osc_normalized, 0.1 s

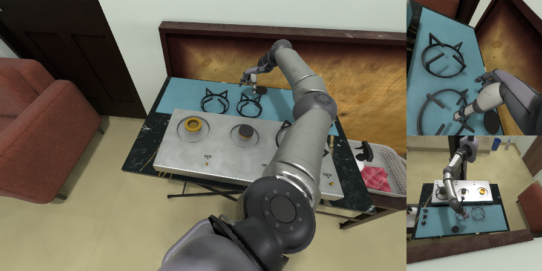R 434 -586 816, -16 19 -97, 98 -8 -18, 54, tips 13 -6 105, 12 84 105, 5 37 62, -9 34 56. Base. Head -40 55. Camera 105 -49 1295, 44 -37 -82, -64 -77 0

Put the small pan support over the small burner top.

[0.003, -0.006, -0.044, 0.000, 0.000, 0.000, -0.27, 0.000, 0.019, 0.000, 0.006, -0.019, -0.001, 0.000, 0.000, 0.000, 0.000, 0.000, 0.000, 0.000, 0.000, 0.000, 0.000, 0.000]
